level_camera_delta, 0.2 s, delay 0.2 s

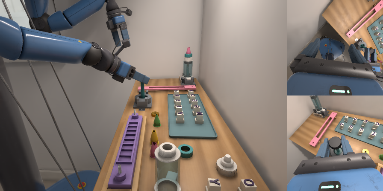R -14 206 701, 74 53 42, 49 0 -87, 39. L -108 94 940, 19 98 0, 52 -10 -85, 94. Base. Camera 312, -2 37 93, 100 5 0

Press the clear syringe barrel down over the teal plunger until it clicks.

R500500500500500500519 L500500500 B500500500
